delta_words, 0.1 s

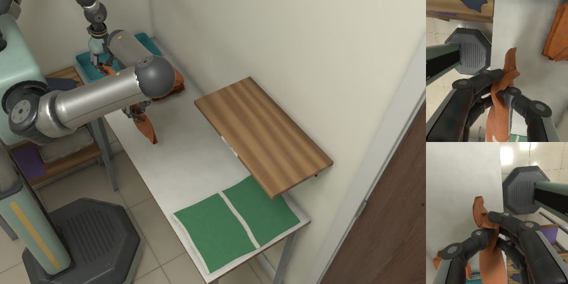R -260 1075 982, -5 100 -3, -85 -6 -52, 3, tips 0 -12 145, 23 -4 144, 0 9 148, -23 0 146. L -406 1072 1222, -5 100 -4, 84 7 54, 5, tips 0 10 145, 23 1 146, 0 -12 147, -23 -6 146. Base. Camera 2130, 1 78 62, 100 -1 0

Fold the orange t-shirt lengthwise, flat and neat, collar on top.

R left 2 near 6 close 3t500513494i500498499m500489496r500493497 L left 2 near 6 close 5t500487494i500505498m500508497r500505498 B500500500
